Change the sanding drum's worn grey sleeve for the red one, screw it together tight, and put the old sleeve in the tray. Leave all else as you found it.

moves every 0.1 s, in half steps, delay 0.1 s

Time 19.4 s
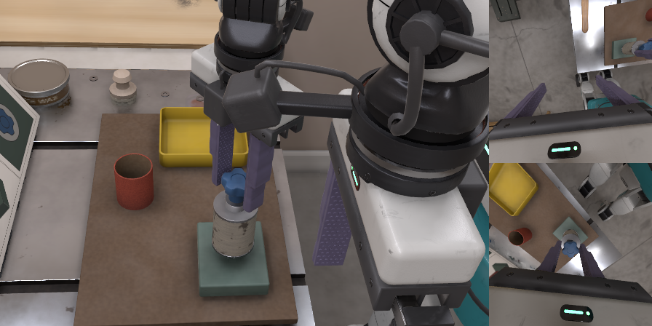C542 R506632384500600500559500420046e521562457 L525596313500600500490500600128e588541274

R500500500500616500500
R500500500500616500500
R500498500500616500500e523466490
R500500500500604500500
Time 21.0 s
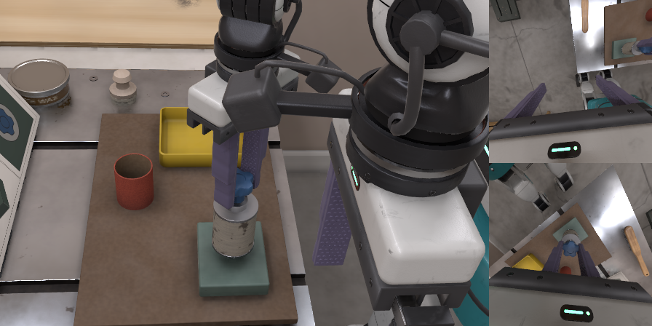C542 R506632384500600500443500418036e527553455 L525596313500600500490500600128e588541275

R500500500500384500500e484526508
R500498500500384500500
R500500500500384500500
R500498500498384499500
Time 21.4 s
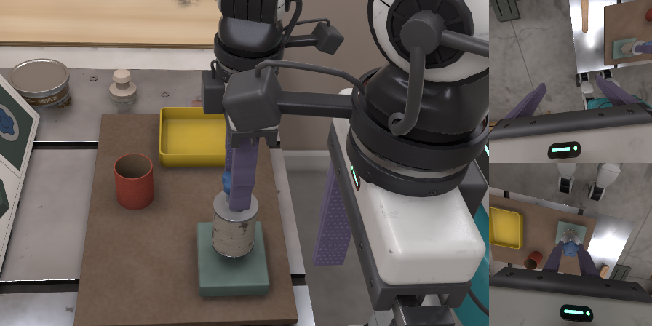C542 R506632384500600500527500404036e523559456 L525596313500600500490500600128e588541275

R500498500500384500500
R500498500500384500500e490522504
R500498500498384499500
R500498500500384500500
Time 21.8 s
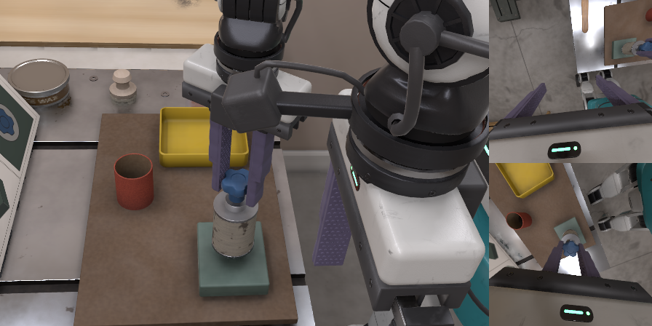C542 R506632384500600500592500461036e520565457 L524596313500600500490500600128e588541274

R500498500500384500500
R500498500498384499500e493518501
R500498500500384500500
R498498499500384500500
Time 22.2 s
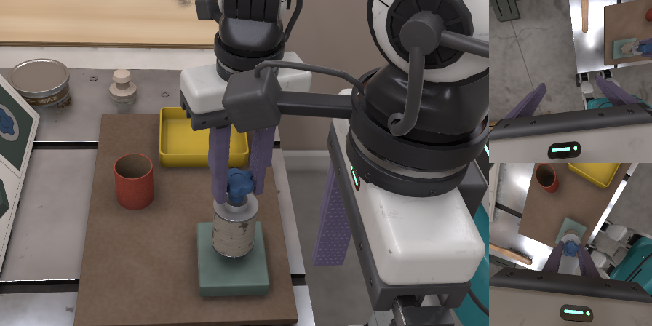C542 R506632384500600500588500548036e518571458 L525596313500600500490500600128e588541274

R498498499500384500500
R498498499499384502500
R498498499500384500500
R498498499500384500500e496512498
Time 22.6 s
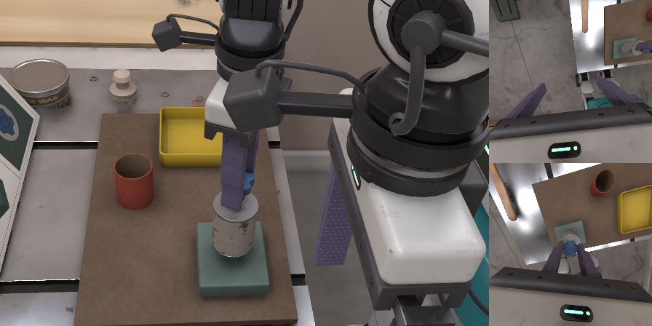C542 R506632384500600500518500598036e516576457 L525596313500600500490500600128e588541275

R498498499497384501500
R498498499500394500500
R498498499500414500500
R498498499498442499500
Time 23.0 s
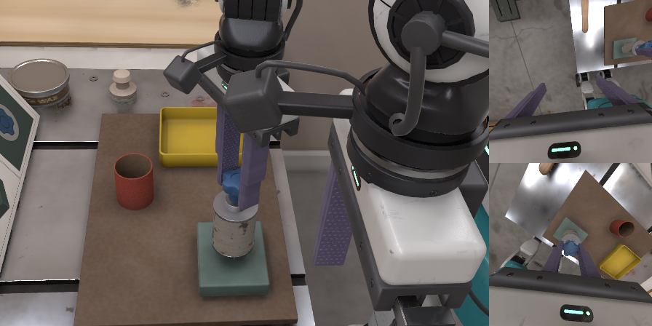C542 R506632384500600500444500583036e515580457 L525596313500600500490500600128e588541275

R498498499500474500500
hold
hold
R498500499500502500515
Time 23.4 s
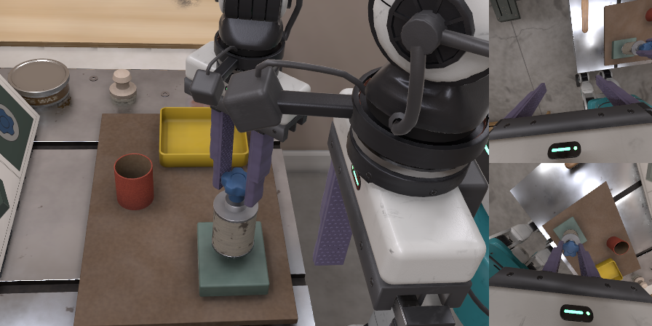C542 R506632384500600500419500558036e514581456 L525596313500600500490500600128e588541275

R498500499500502500510
hold
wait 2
R503500499500500500500
R503500499500504500500
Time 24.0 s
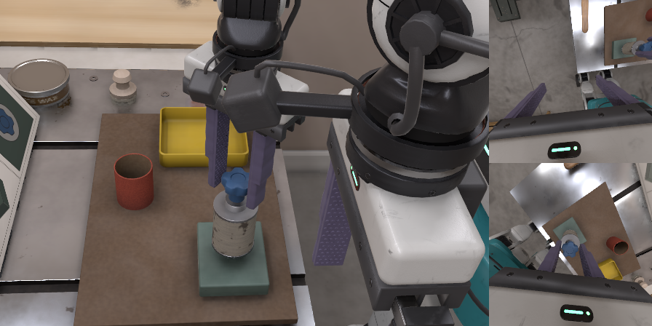C542 R505632384500600500419500558046e514581456 L524596313500600500490500600128e588541275

R500500500500530500500
R500500500500560500500
R500500500498588499500e505482504
R500500500498608499500
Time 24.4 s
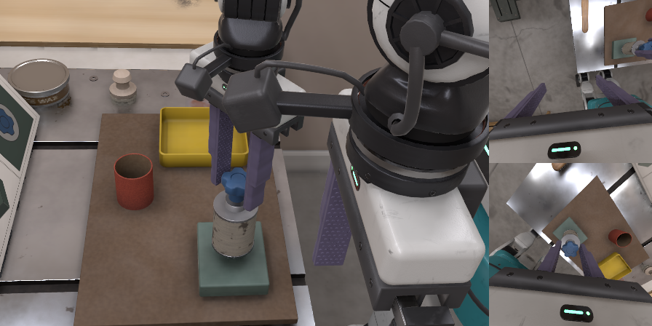C542 R505632384500600500429500571046e514580456 L525596313500600500490500600128e588541275

R500500500500614500500
R502500501501616498500
R500500500500616500500
R500500500500616500500e509476504
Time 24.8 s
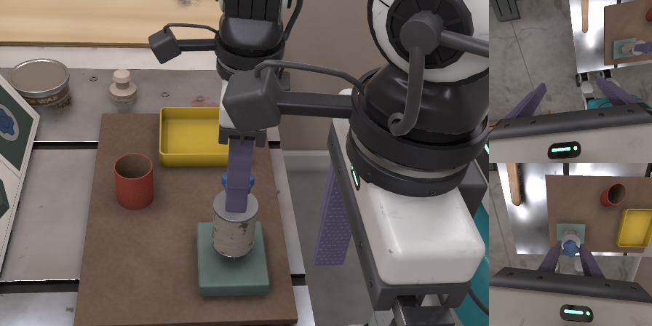C542 R506632383500600500515500599046e516576457 L525596313500600500490500600128e588541274

R500498500498616499500
R498498499498616499500
R500500500500616500500
R500500500500616500500e511472500
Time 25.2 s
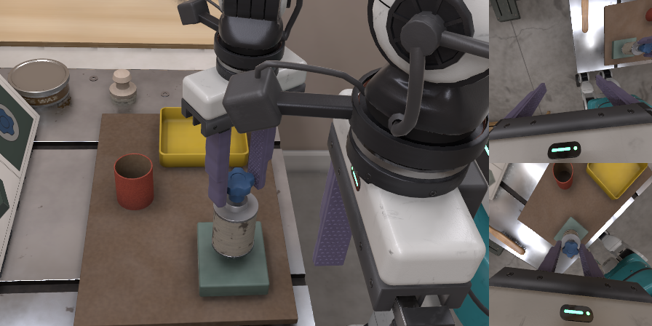C542 R506631384500600499586500550046e517571458 L525596313500600500490500600128e588541275

R502500501500616500500
R500500500500616500500
R501500498498616499500
R500500500498616499500e515472500
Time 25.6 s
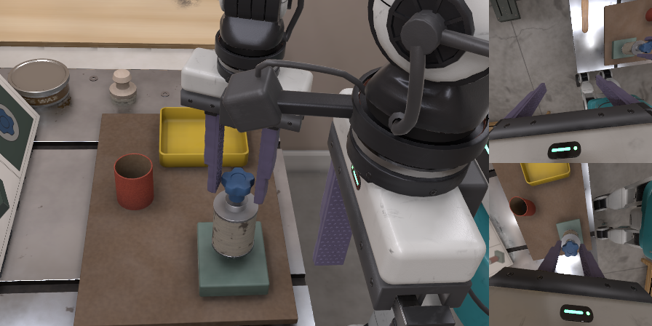C542 R506632384500600500593500464046e520566457 L525596313500600500490500600128e588541274

R500500500500616500500
R500500500500616500500
R500500500500616500500
R500500500500614500500e518468492
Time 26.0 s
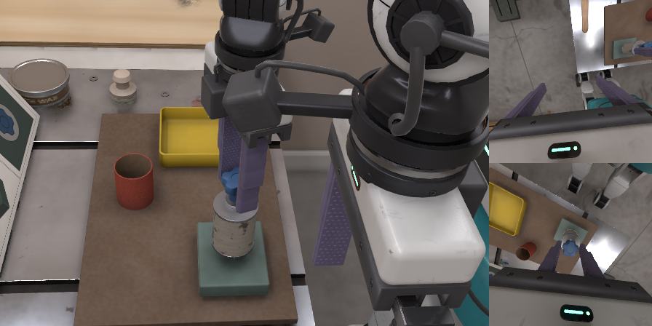C542 R506632383500600500529500404046e523560457 L525596313500600500490500600128e588541275

R500498500498614499500
R500498500498612499500
R500500500501596498500
R500500500501574498460
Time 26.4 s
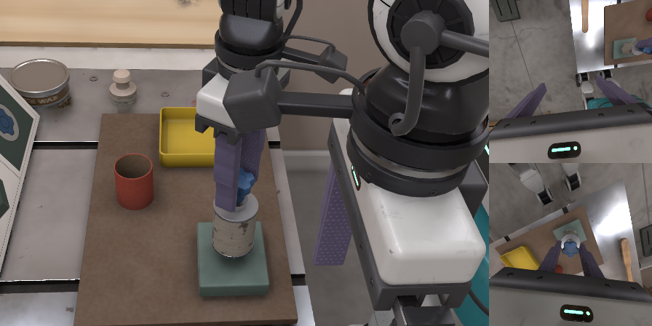C542 R506631383500600499445499416046e527553455 L525596313500600500490500600128e588541275

R500500500500542500460
R500500500500512500460
R500500500
hold
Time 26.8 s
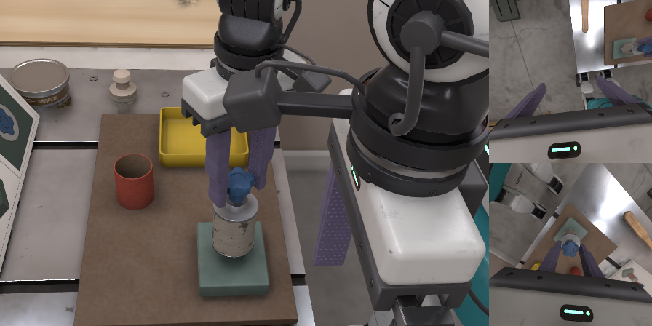C542 R506632383500600499419500441046e529550454 L525596313500600500490500600128e588541275

R498500499500500500490
R498500499500496500490
R500500500500470500490
R500500500500440500500e492512503
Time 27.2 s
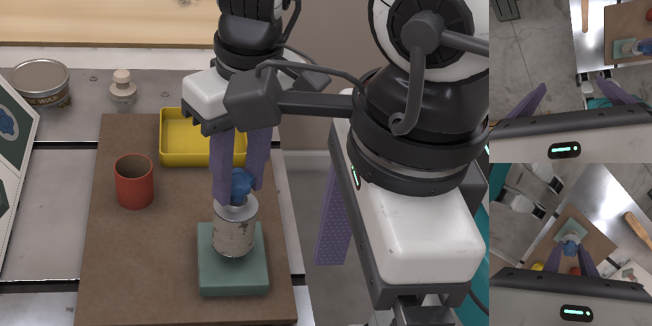C542 R506631384500600499420500440036e529551454 L525596313500600500490500600128e588541275

R500500500499412502500
R498500499499392502500
R498500499499386502500
R498500499499384502500
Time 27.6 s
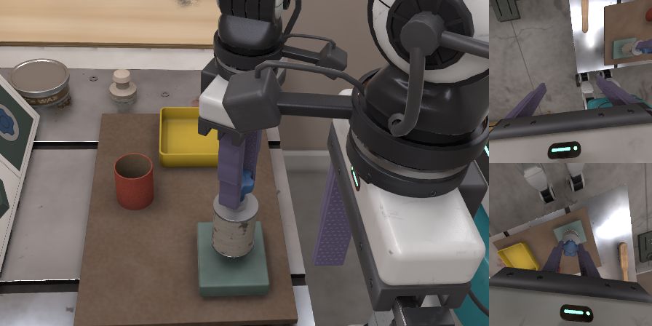C542 R506631384501600500472500404036e525555456 L525596313500600500490500600128e588541275

R498500499499384502500
R498500499499384502500e487524506
R498500499499384502500
R498500499497384501500
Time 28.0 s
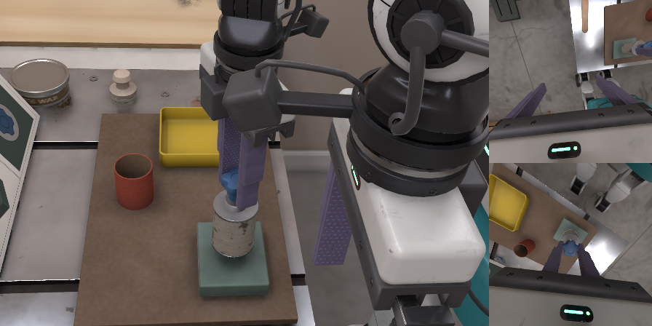C542 R506631384501600500557500418036e522562457 L525596313500600500490500600128e588541275

R498500499497384501500
R498500499497384501500e490522504
R498500499497384501500
R498500499497384501500
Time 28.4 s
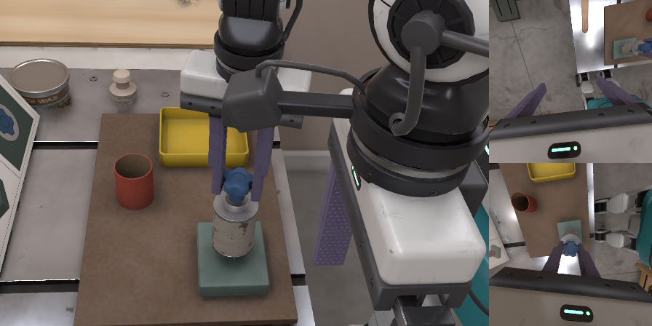C542 R506631384500600500598500482036e519568457 L525596313500600500490500600128e588541275

R500500500498384499500
R500500500500384500500
R500500500500384500500e494516498
R500500500500384500500
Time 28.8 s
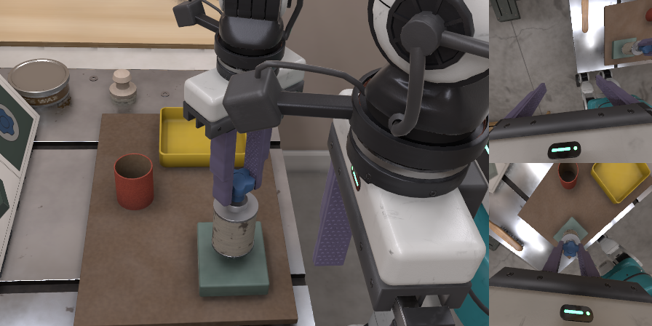C542 R506631384500600500568500574036e516573457 L525596313500600500490500600128e588541274

R500500500500384500500
R500500500500384500500
R500500500500384500500
R500500500500386500500e496514498
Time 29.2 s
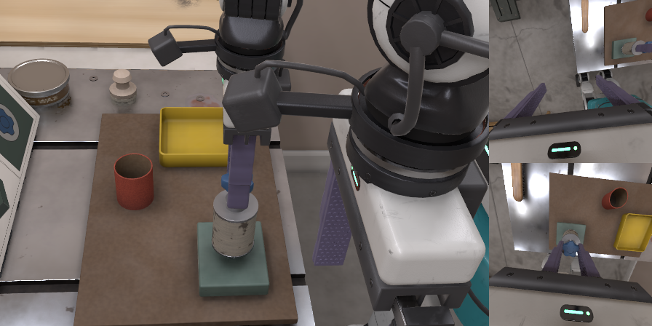C542 R506631384500600500485500599036e515578457 L525596313500600500490500600128e588541274

R500500500500402500500
R500500500500426500500
R500500500500460500500
R500500500500486500500
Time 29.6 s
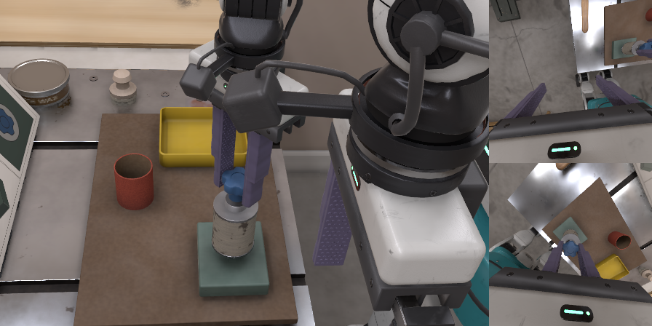C542 R506631384500600500422500563036e514581456 L525596313500600500490500600128e588541275

hold
hold
R500500500500502500515
R500500500500502500510
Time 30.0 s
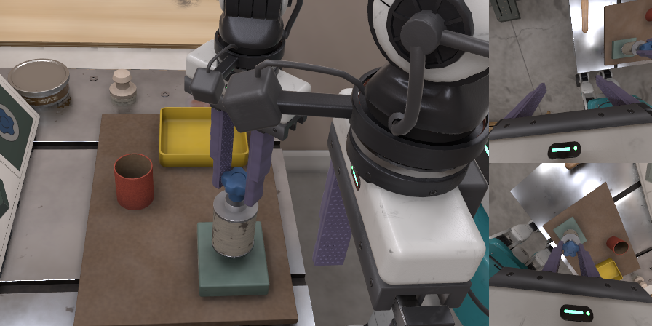C542 R506631384500600500418500558036e514581456 L525596313500600500490500600128e588541275

hold
hold
hold
hold
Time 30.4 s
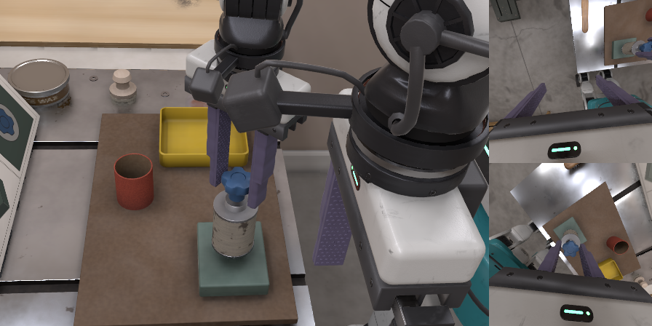C542 R506631384500600500419500559046e514581456 L525596313500600500490500600128e588541275

R500500500500504500500
R500500500500528500500
R500500500500560500500
R500500500498588499500
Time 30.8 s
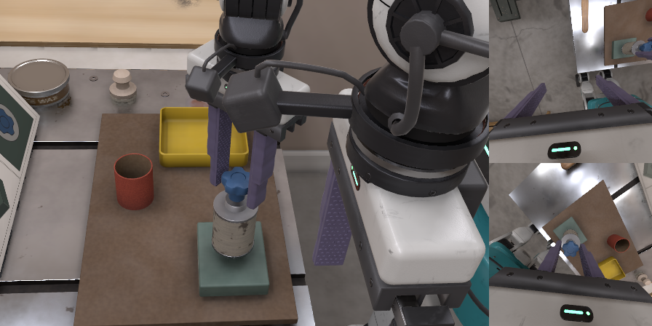C542 R506631384500600500425500566046e514581456 L525596313500600500490500600128e588541275

R500500500498606499500e507478505
R500500500500614500500
R501498498500616500500
R500500500501616498500
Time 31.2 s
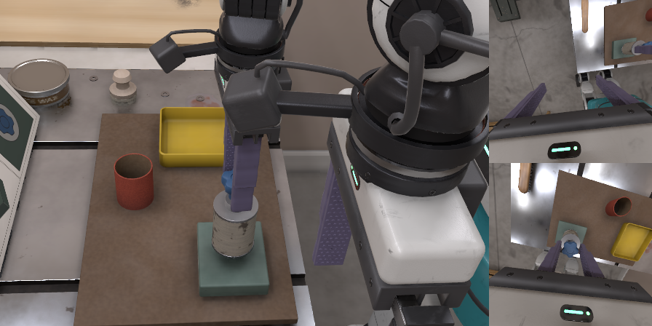C542 R506631384500600500481500598046e515577457 L525596313500600500490500600128e588541275

R498500499498616499500
R500500500498616499500e509476504
R500500500500616500500
R500500500500616500500
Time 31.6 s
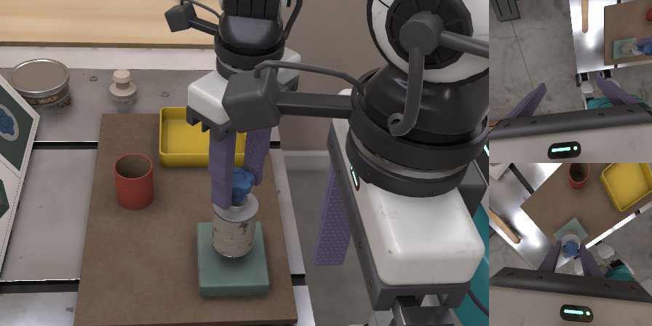C542 R506631384500600499573500568046e517572458 L525596313500600500490500600128e588541275

R500500500500616500500
R500500500498616499500
R500500500498616499500e513472501
R500498500501616498500
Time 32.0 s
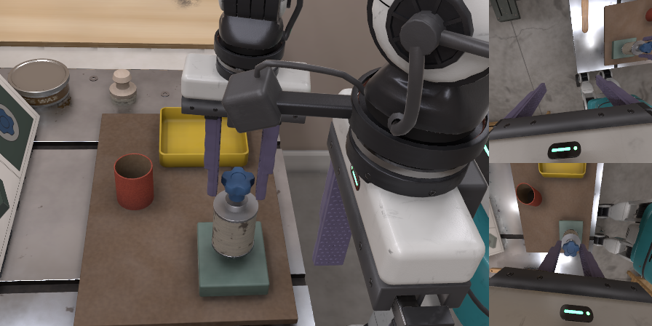C542 R506631383500600500599500486046e519568458 L525596313500600500490500600128e588541275

R500498500500616500500
R500500500500616500500
R500500500500616500500
R500500500500616500500e517468494
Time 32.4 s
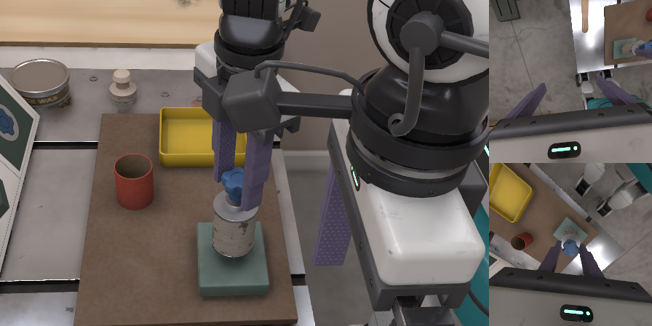C542 R506631384500600500550500414046e522562457 L525596313500600500490500600128e588541275

R500500500500616500500
R500500500500616500500
R500500500500612500500
R500500500500596500500
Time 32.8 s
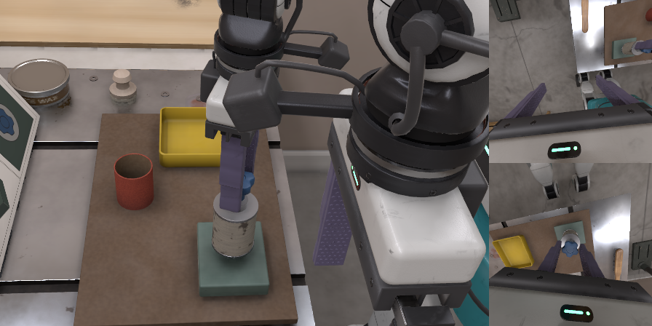C542 R506631384500600500464500407046e526555456 L525596313500600500490500600128e588541275

R500500500500574500460e516476492
R500500500500540500460
R500500500500512500460
R500500500
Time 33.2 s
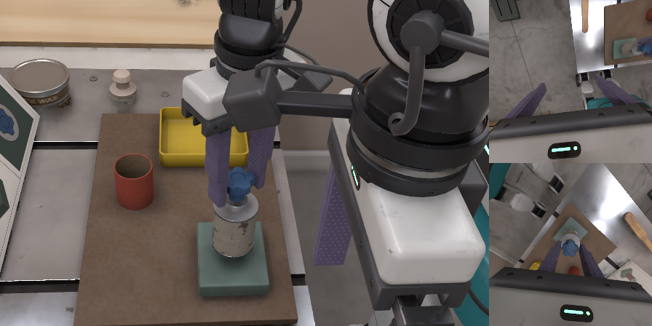C542 R506631383500600500420500440046e529550454 L525596313500600500490500600128e588541275

hold
R500498500500500500463
R500498500500494500500
R500498500500470500500
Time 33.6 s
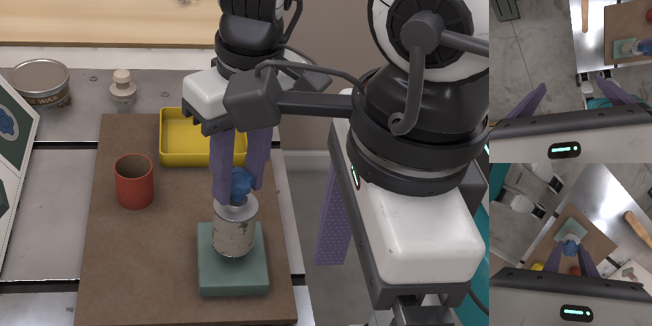C542 R506631384500600500419500441036e529550454 L525596313500600500490500600128e588541275

R500498500500440500500
R500498500500414500500
R500498500500396500500
R500498500500388500500
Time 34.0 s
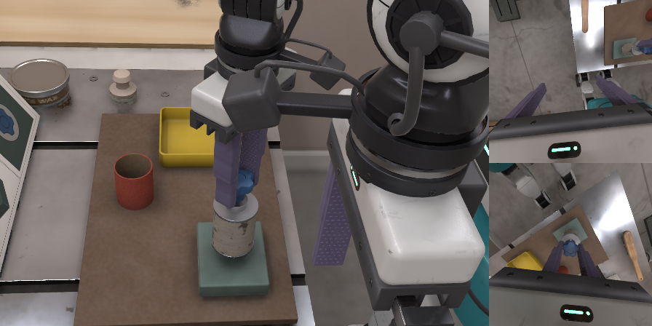C542 R506631384500600500451500413036e526554455 L524596313500600500490500600128e588541274

R500498500500386500500e484526507
R500498500500386500500
R500498500500384500500
R500498500500384500500
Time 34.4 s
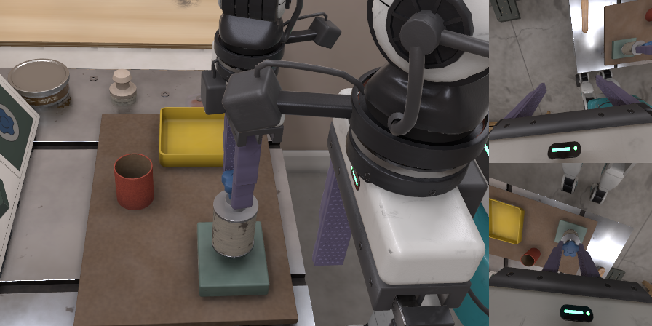C542 R506631384500600500535500406036e522560457 L525596313500600500490500600128e588541274

R500498500500386500500e490522503
R500498500500386500500
R500498500500386500500
R500498500500386500500
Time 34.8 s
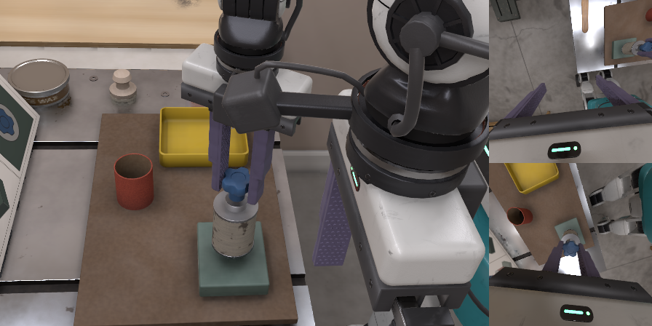C542 R506631384500600500595500468036e519566457 L525597313500600500490500600128e588541275

R500498500499386502500e491520501
R500498500499386502500
R498498499500384500500
R498498499500384500500
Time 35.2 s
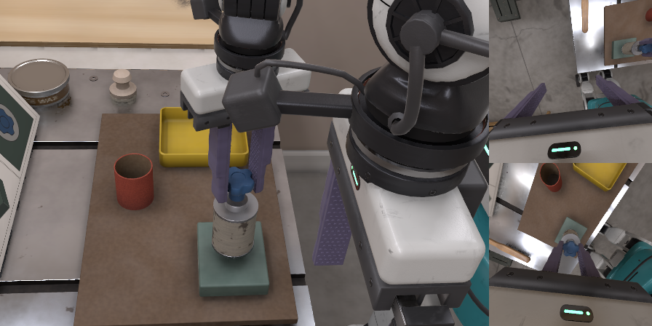C542 R506631384500600500590500543036e517572458 L525596313500600500490500600128e588541275

R498498499497386501500e495516502
R498498499499386502500
R498498499499386502500
R498498499498386499500
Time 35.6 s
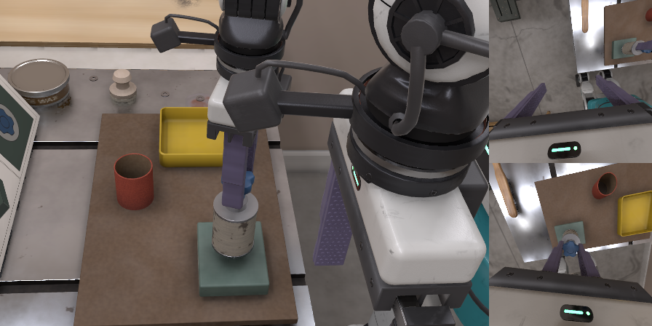C542 R506631384500600500523500597036e516576457 L525596313500600500490500600128e588541274

R498498499500388500500
R500498500499404502500e498508499
R500498500498428499500
R500492500500460500500
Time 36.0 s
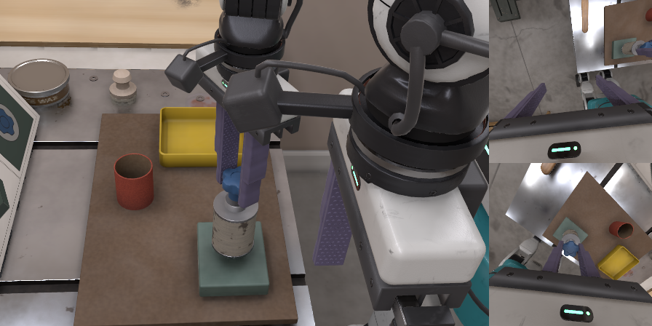C542 R506631384500600500436500577036e514580457 L525596313500600500490500600128e588541274

R500488500500486500500
R501490498
hold
R500500500
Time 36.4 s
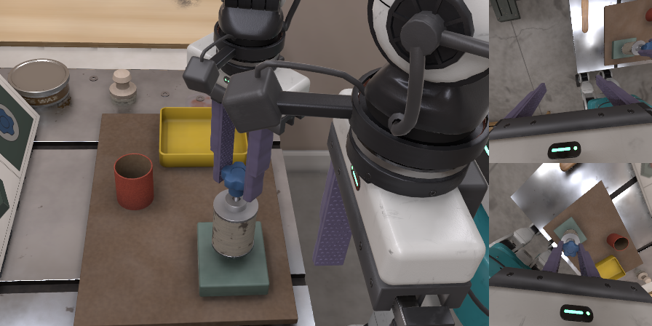C542 R506629383500600499423501564036e514580456 L525596313500600500490500600128e588541275

hold
R499500502
R500492506e504488506
R497488514e507480514
R491502537e511486537
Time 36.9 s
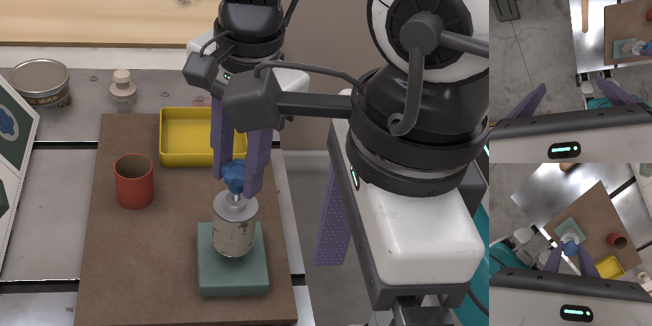C542 R505628384500600499423500564036e515579457 L525596313500600500490500600128e588541275

R486522561e513504559
R483542575
R482558577
R484568571
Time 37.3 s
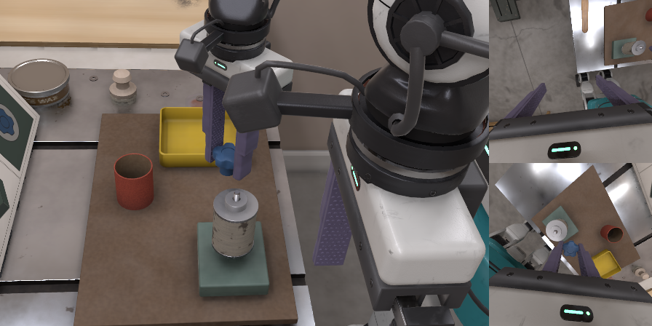C542 R502634398500600499423501564036e517580469 L525596313500600500490500600128e588541274

R485576563
R489584549
R491588537
R495576524
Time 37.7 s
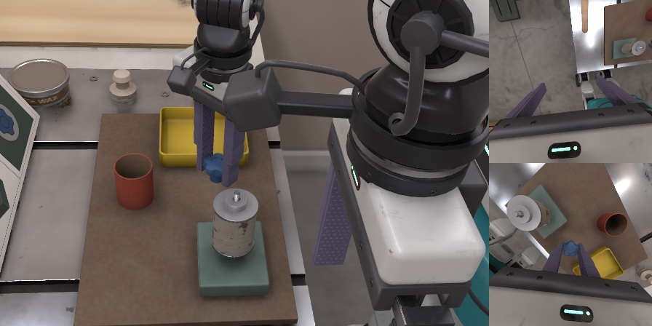C542 R499652411500600499423501564036e521590482 L525596313500600500490500600128e588541274

R498558510e504522510
R499538502e501510503
R500522500
R500510500
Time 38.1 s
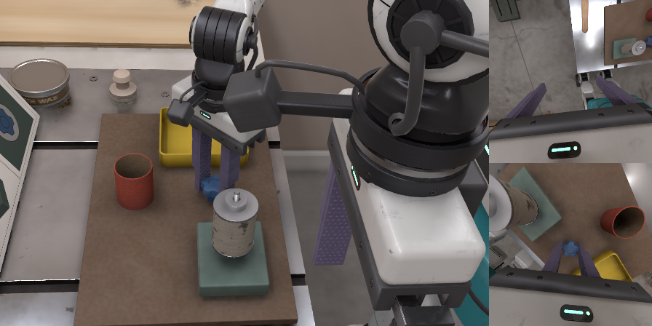C542 R498664413500600500423500564036e522596485 L525597313500600500490500600128e588541274

hold
hold
hold
R500502500500500500516
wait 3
